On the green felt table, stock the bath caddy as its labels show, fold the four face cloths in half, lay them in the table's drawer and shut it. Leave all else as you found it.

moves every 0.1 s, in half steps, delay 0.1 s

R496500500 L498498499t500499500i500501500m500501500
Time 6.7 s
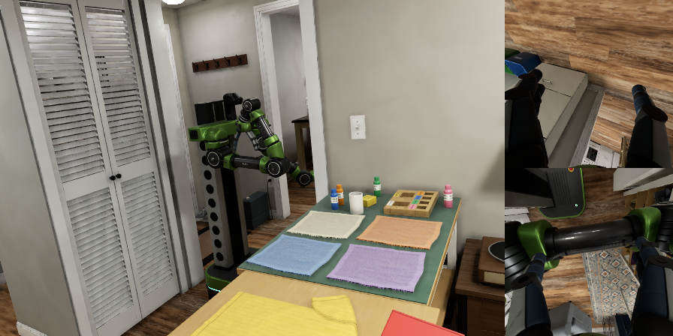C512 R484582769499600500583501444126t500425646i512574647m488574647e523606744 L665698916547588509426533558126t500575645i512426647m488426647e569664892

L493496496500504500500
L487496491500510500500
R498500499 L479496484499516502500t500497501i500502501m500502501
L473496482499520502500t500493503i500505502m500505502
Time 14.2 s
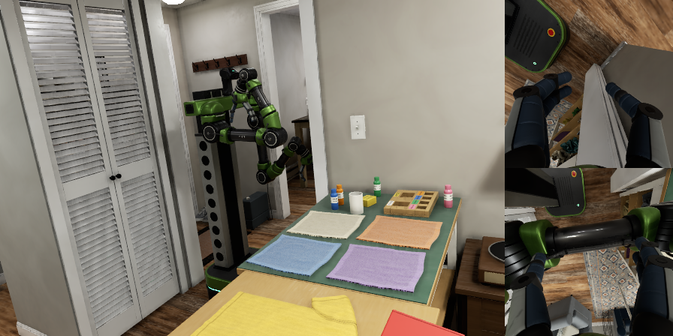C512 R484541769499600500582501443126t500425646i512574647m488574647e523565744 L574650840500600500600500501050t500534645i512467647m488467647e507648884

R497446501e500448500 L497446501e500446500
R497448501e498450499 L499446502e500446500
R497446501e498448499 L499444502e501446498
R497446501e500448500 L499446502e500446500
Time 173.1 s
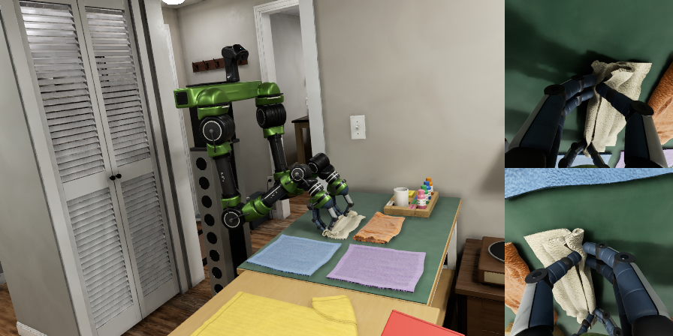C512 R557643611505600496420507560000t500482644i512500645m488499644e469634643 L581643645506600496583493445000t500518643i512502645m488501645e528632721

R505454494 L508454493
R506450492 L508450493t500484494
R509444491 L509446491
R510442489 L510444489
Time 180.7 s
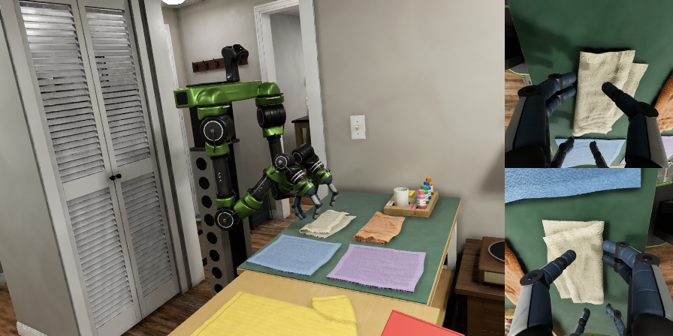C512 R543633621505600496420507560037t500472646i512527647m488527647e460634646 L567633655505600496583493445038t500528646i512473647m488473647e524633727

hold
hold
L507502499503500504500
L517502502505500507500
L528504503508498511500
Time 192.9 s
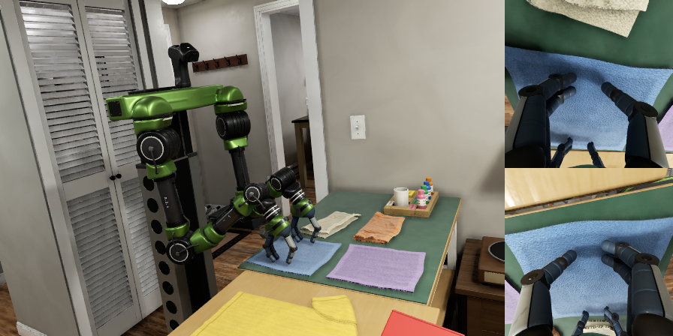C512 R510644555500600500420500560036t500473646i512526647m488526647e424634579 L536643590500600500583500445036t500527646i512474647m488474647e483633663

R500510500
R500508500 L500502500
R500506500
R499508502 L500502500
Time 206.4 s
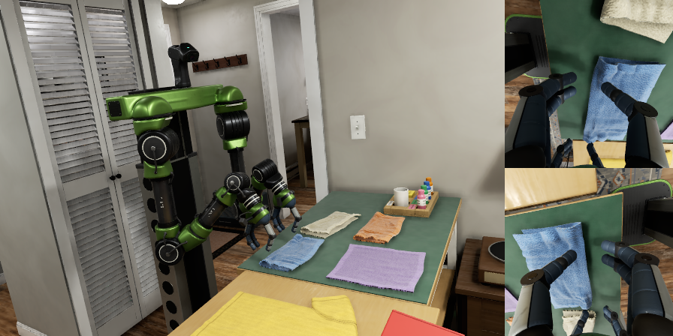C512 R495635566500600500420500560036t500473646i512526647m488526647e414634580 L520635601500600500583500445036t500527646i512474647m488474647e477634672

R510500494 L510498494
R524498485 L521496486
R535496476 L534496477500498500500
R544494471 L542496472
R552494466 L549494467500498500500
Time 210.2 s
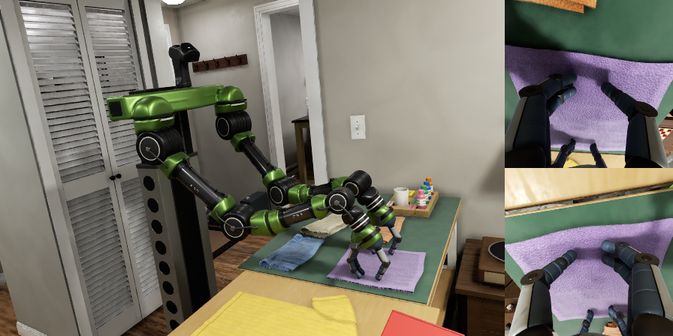C512 R572645515501600500418500558036t500473646i512526647m488526646e479608556 L595645552500600500586500449036t500527646i512474647m488474647e522607624

R499508502 L499508502
L499506502
hold
hold
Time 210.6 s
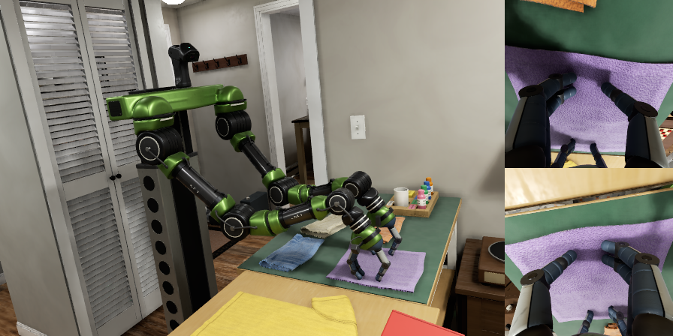C512 R572645515500600500418500558036t500473645i512526646m488526647e479608556 L595645552500600500586500449036t500527646i512474647m488474647e522607624

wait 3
Rt500499500
R499504502
Rm500500501 L499504502
hold
R499506502 Li500500499
hold
Lt500501500
hold
hold
Rt500505500i500495500m500494500 Lt500495500i500503501m500505500
hold
Rt500505500 Li500504501m500505500
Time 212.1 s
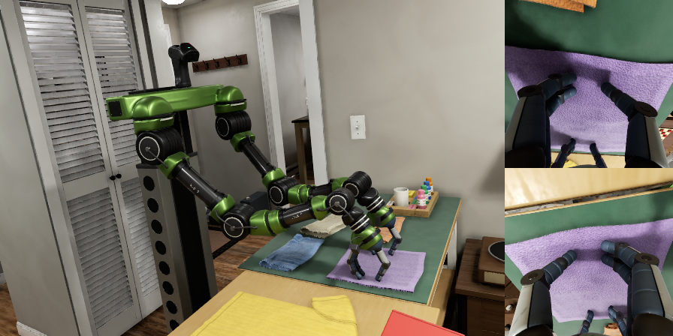C512 R572645515500600500418500558031t500476646i512524647m488524647e479608556 L595645552500600500586500449032t500524645i512475647m488476647e522607624

Rt500505500i500495500m500494499 L500506500t500495500i500505500m500505500
R498504499t500505500i500495500m500494499 Lt500495500i500506500m500505500
Rt500505500i500495500m500494500 Lt500495500i500506500m500506500
R498506499t500506500i500495500m500495500 L499504502t500495500i500506500m500506500
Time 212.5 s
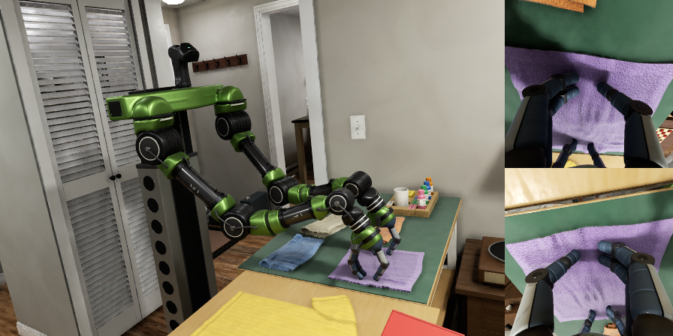C512 R572645515500600500418500558021t500481646i512520647m488519647e479608556 L595645552500600500586500449022t500519646i512479647m488481647e522606624

Rt500506500i500495500m500495500 Lt500495500i500506500m500506500
Rt500506500i500495500m500494500 Lt500495500i500507500m500506500
Rt500506500i500494500m500494500 L499506502t500494499i500507499m500507499
Rt500506500i500494500m500494500 Lt500494500i500507499m500507499
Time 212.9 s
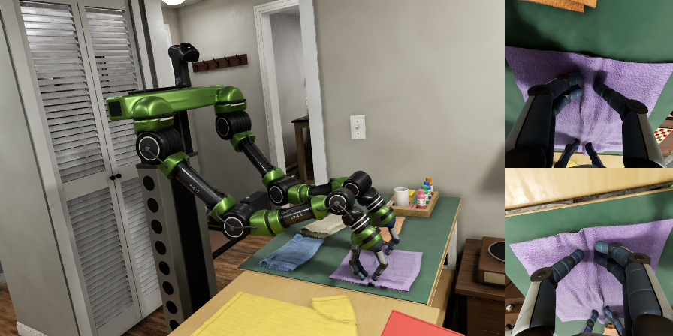C512 R572645515501600500418500558011t500487646i512515647m488514647e479608556 L595645552500600500586500449011t500514646i512485647m488486647e522606624

Rt500507499i500494499m500493499 Lt500495500i500507499m500507499
Rt500507499i500494499m500493499 Lt500499499
R499506502t500502499i500494500m500493499 Lt500499499i500507499m500502499
Ri500495500m500494499 L499504502t500490496i500508497m500508497
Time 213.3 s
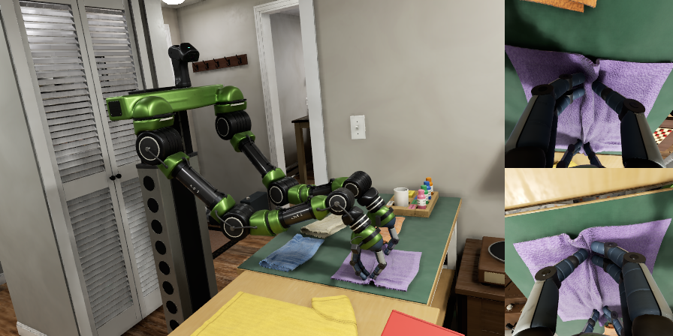C512 R573645515501600500418501558004t500490646i512511647m488510647e479608556 L595645552500600500586500449010t500514646i512487648m488487648e522607624

Ri500494499m500493499 Lt500482492i500513494m500514494
Ri500493499m500493499 Lt500477488i500516492m500518492
Rm500493499 L499506502
Rt500502499i500498499m500497499 Lt500481491
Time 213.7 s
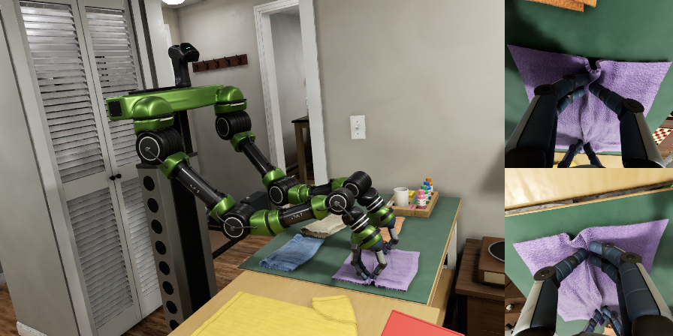C512 R572645515501600500418500558002t500489646i512508648m488507648e479608556 L595645552500600500586500449000t500507643i512491645m488490646e522607624

Rt500510496i500492496m500491496 Lt500483492i500513494
Rt500518491i500486493m500485492
Rt500522488i500482491m500481490
hold
R498504499
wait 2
R498494499 L499496502
R498484499 L499484502
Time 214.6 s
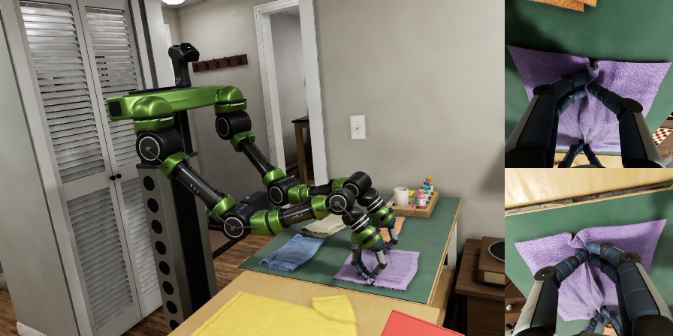C512 R573645515501600500418500557000t500492644i512506646m488506647e479608556 L595645552500600500586500449000t500506643i512491645m488490646e522607624

R498472499 L499472502
R497462501 L499460502
R496452503 L499452502
R496446503 L498448504
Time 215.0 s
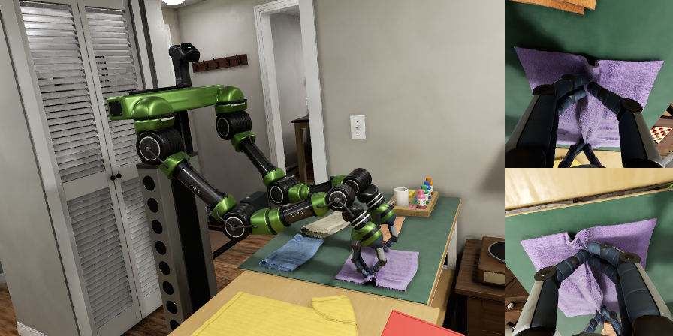C512 R573640515501600500418500557000t500492644i512506646m488506647e480607556 L595640552500600500586500449000t500506643i512490646m488490646e522606623

R497442501 L498444504
R496442503 L496442503
R492442503 L493440505
R488440505 L489442508
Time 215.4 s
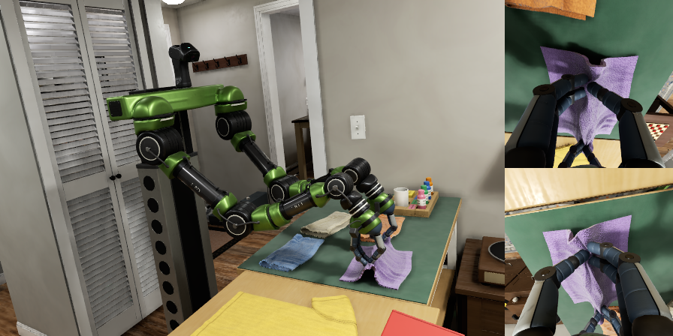C512 R572630516501600500418500558000t500492644i512506646m488506647e482605555 L594629553500600500586500449000t500506643i512490646m488490646e524604622

R484442510 L486444510
R482446513 L482446513
R482452513 L481452515
R482458513 L481458515
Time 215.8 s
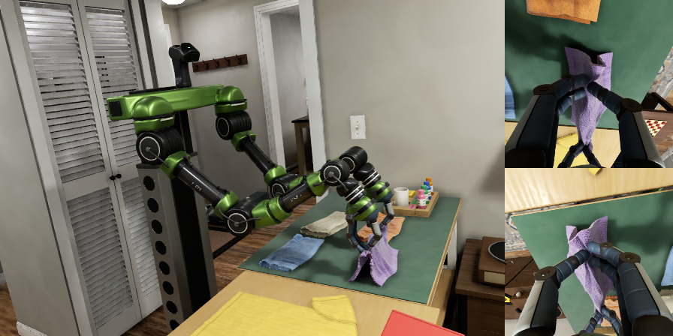C512 R570620517501600500418501557000t500492644i512506646m488506647e483604555 L592620554500600500586500449000t500506643i512490646m488490646e524603621

R483466511 L485464512
R484472510 L486472510
R487482507 L489482508
hold
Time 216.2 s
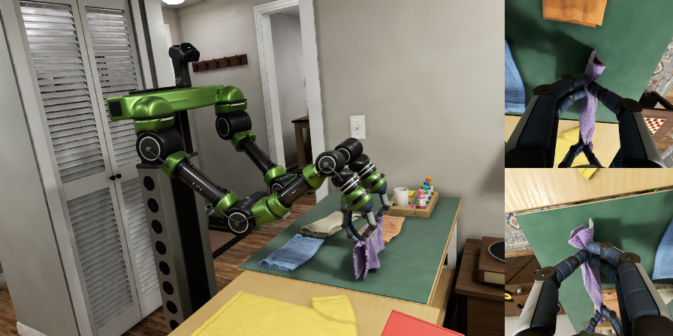C512 R568615519501600500418501557000t500492644i512506646m488506647e483604555 L590615556500600500586500449000t500506643i512490646m488490646e524603621

hold
hold
hold
hold
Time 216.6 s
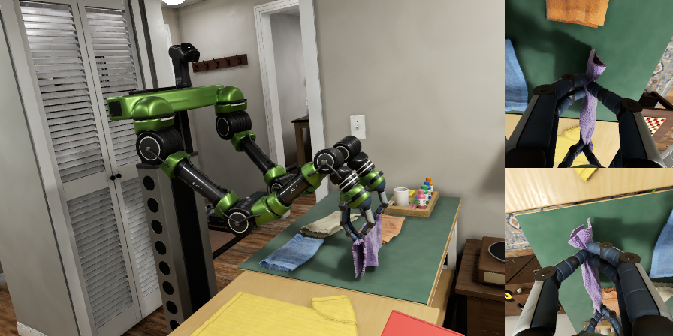C512 R567615519501600500418500557000t500492644i512506646m488506647e483604555 L589615556500600500586500449000t500506643i512490646m488490646e524603621

L499500502
hold
hold
R495506504 L495506504
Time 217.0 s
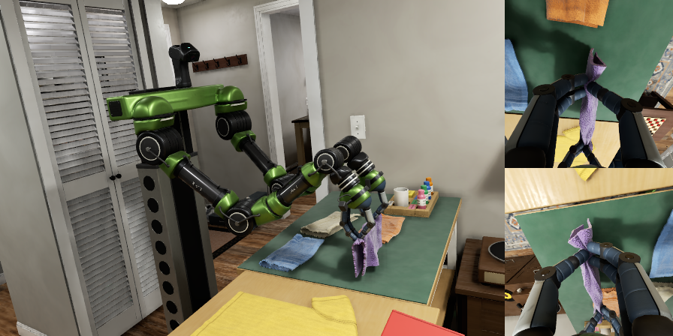C512 R567614519501600500418500557000t500492644i512506646m488506647e483604555 L589615556500600500586500449000t500506643i512490646m488490646e524603621

R492512507 L492512507
R486520509 L487520511
R484524510 L485522512
R480526512 L481526515
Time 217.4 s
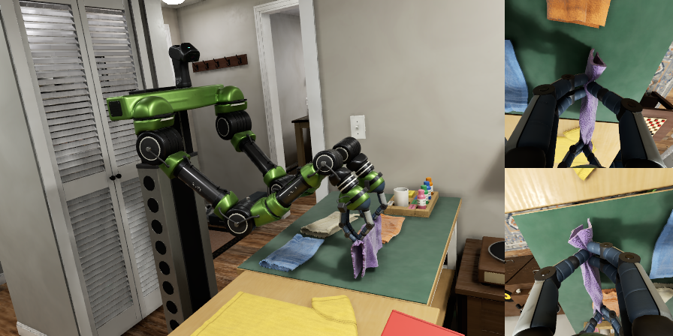C512 R566617520501600500418500557000t500492644i512506646m488506647e481606556 L588617557500600500586500449000t500506643i512490646m488490646e522605622

R478528516 L478528516
R475530518 L475530518
R472532519 L472532519
R469532520 L470532523
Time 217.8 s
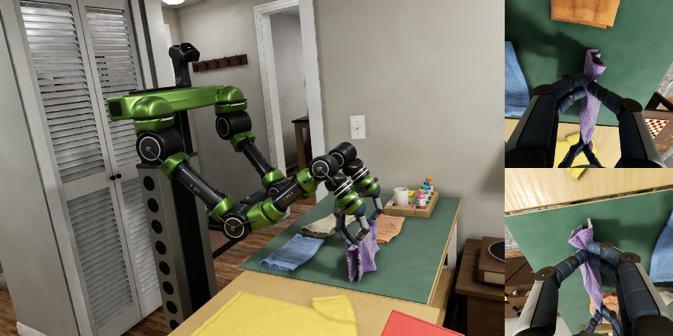C512 R562621522501600500418500558000t500492644i512506646m488506647e477610558 L585621559500600500586500449000t500506643i512490646m488490646e519610625

R468532522 L470532523
R467532524 L467532524
R466534523 L467534524
R466536523 L467536524
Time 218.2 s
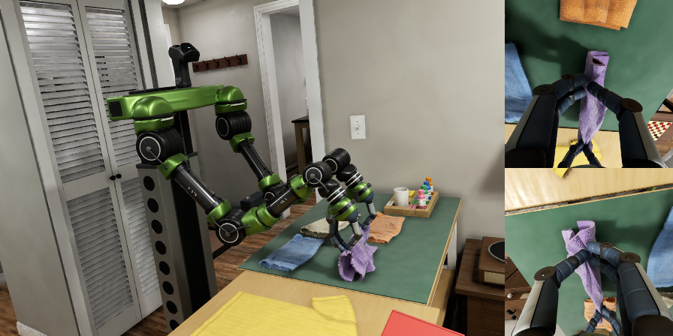C512 R557626526501600500418501558000t500492644i512506646m488506647e471616561 L580626563500600500586500449000t500506643i512490646m488490646e514615630

R467536521 L467536524
R467536521 L467536524
R468536522 L467534524
R468534522 L468534522
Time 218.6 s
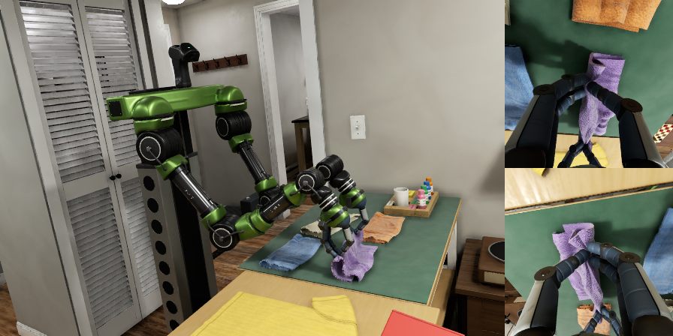C512 R552632529501600500418500557000t500492644i512506646m488506647e465620564 L574632567500600500586500449000t500506643i512490646m488490646e509619634

R471534521 L471534521
R472532519 L474532520
R475530518 L474530520
R476526517 L475526518
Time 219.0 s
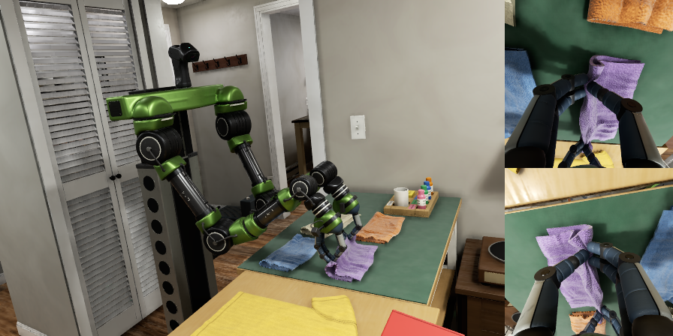C512 R547638533501600500418500558000t500492644i512506646m488506647e459624567 L569638570500600500586500449000t500506643i512490646m488490646e505623639

R476522515 L477522518
R479518514 L479520514
R482514513 L482514513
R486510509
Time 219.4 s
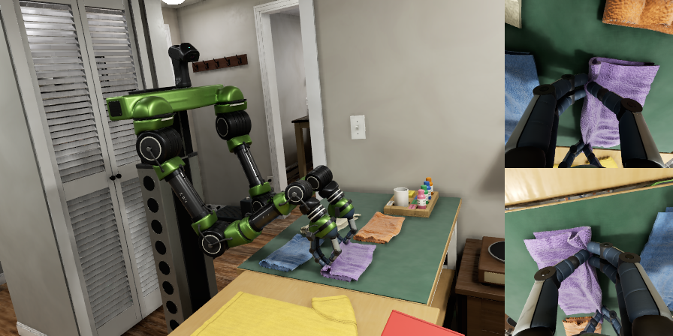C512 R543641536501600500418500557000t500492644i512506646m488506647e455626568 L566641573500600500586500449000t500506643i512490646m488490646e502625642

hold
hold
hold
hold
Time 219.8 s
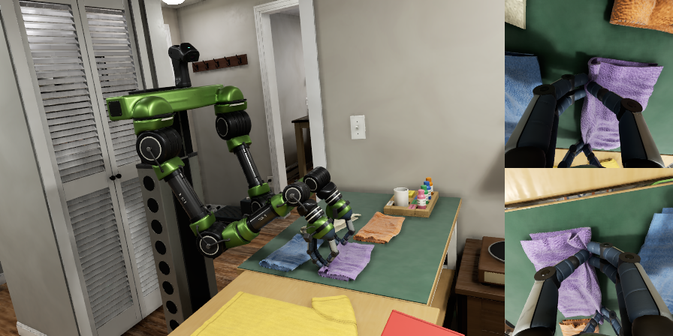C512 R543642536501600500418500557000t500492644i512506646m488506647e454626569 L565642573500600500586500449000t500506643i512490646m488490646e501626642

R496500503t500517491i500486493m500485492 L496502503t500486493i500513495m500513494
R494500503t500509496i500494497m500493496 L495502504t500495497i500506497m500506497
R493502505t500494500i500508499m500508499 L492502507t500509501i500495500m500495500
R491502504t500495501i500506500m500506500 L492500507t500510503i500495501
R490500506t500485501i500515500m500515500 L489500508t500518502i500487501m500487500
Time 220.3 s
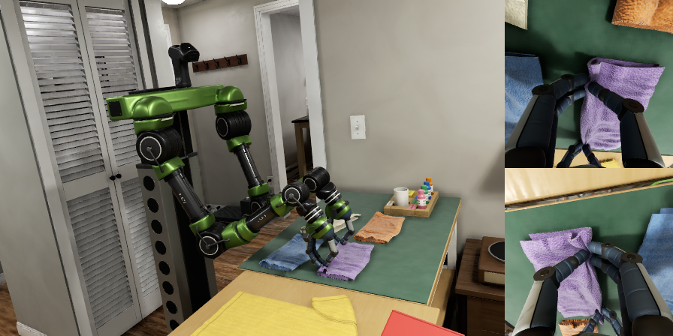C512 R542642536500600500418500558005t500488644i512511646m488510646e454627569 L564642574500600500586500449007t500512644i512488646m488488646e501626643

R489500508t500493501i500507501m500507501 L489500508t500508502i500494501m500494501
R488500510t500489500i500511500m500512500 L486502509t500511500i500489500m500489500
R488502510t500492500i500508500m500509500 L486502509i500493500m500493500
R486500510m500507500 L486500510
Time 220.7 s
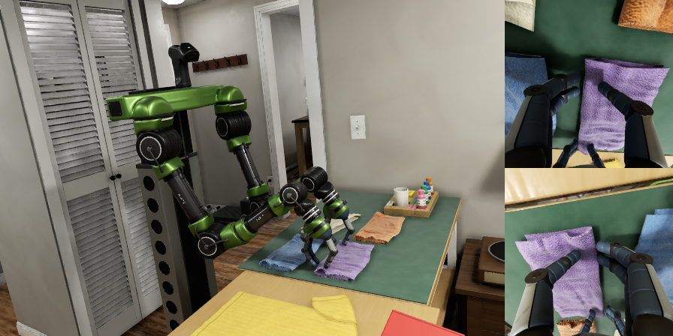C512 R540642538501600500418500558029t500476645i512522646m488523647e452627570 L562642575500600500586500449032t500525646i512476647m488476646e500627644

R483500511 L483500511t500502500
R482500513 L483500511
R482500513 L482500513
R482494513 L482494513
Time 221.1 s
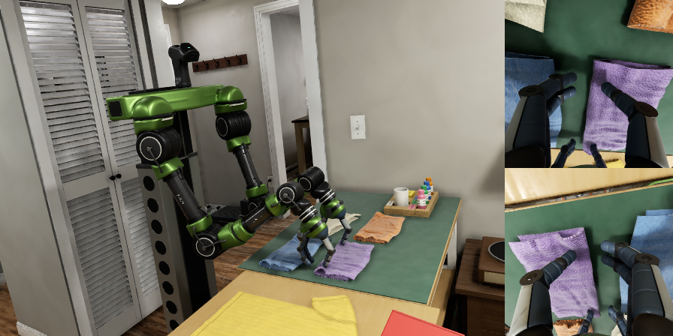C512 R537642540501600500418501558036t500473645i512526646m488526647e450628571 L559642577500600500586500449036t500527646i512474647m488474646e498628646

R482490513 L482490513
R481482515 L480482512
R479476514 L479476514
R476470517 L476470517
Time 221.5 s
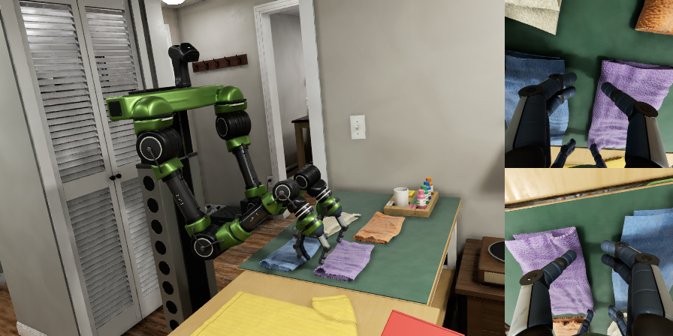C512 R534639542501600500418501558036t500473645i512526646m488526647e448629571 L557639579500600500586500449036t500527646i512474647m488474646e497628647

R472468519 L472468519
R468470522 L468470522
R468476522 L468476522
R477486518 L477486518
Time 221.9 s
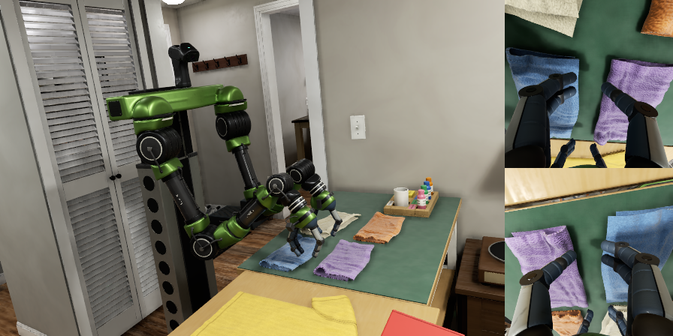C512 R529633545501600500418501558036t500473645i512526646m488526647e447629572 L551633582500600500586500449036t500527646i512474647m488474646e495629648

hold
hold
hold
hold
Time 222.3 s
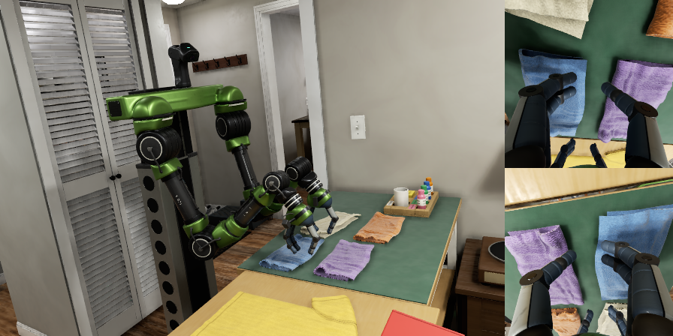C512 R528633546501600500418500558036t500473645i512526646m488526647e446630573 L551633583500600500586500449036t500527646i512474647m488474646e495629649

R497500501 L497500501 B498501500
B490504500
B479508500
B469512499
